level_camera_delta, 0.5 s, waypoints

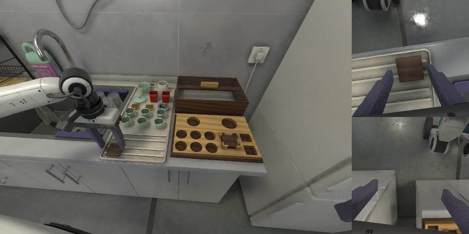R 358 276 37, 0 100 0, -97 0 24, 128. L -240 427 295, 0 100 0, -100 0 7, 69. Base. Camera 1276, 0 69 72, 100 0 0

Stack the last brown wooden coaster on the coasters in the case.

R500500500 L501519500500500500500
